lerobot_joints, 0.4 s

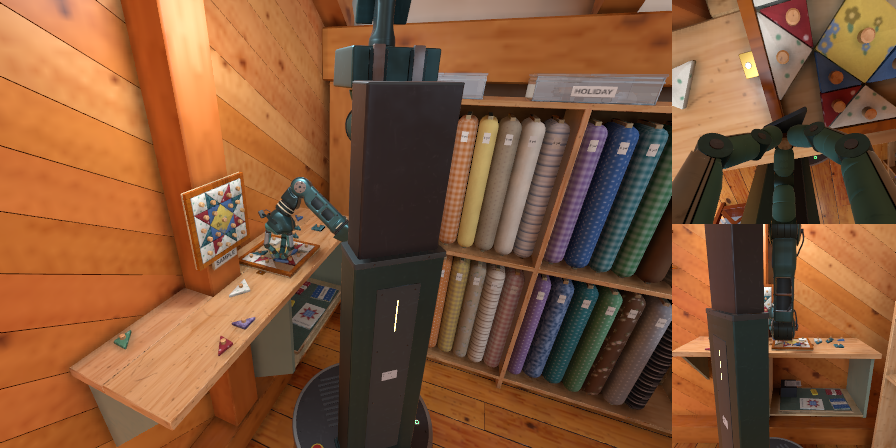R joints -49 -8 136 30 -95 143, 216 246 80, 2 5 -100, 13 -99 -5, 8, tips 0 -11 151, 11 6 151, -11 7 151. Torso joints 682. Base. Camera -746 324 635, 87 -25 -42, -27 -96 1
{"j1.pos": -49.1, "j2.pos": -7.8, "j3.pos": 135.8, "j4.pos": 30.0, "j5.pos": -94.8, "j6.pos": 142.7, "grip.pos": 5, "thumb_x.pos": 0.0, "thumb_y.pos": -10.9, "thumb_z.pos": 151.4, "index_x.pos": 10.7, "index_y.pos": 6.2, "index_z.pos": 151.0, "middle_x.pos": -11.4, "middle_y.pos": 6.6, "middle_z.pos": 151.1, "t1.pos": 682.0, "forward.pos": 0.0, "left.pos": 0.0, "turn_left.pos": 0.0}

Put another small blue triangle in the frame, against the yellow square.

{"j1.pos": -41.3, "j2.pos": 4.5, "j3.pos": 121.1, "j4.pos": 26.8, "j5.pos": -93.6, "j6.pos": 145.0, "grip.pos": 0, "thumb_x.pos": 0.0, "thumb_y.pos": 0.2, "thumb_z.pos": 145.3, "index_x.pos": -5.2, "index_y.pos": -0.8, "index_z.pos": 141.0, "middle_x.pos": 5.5, "middle_y.pos": -1.4, "middle_z.pos": 141.3, "t1.pos": 682.0, "forward.pos": 0.1, "left.pos": 0.0, "turn_left.pos": 0.0}
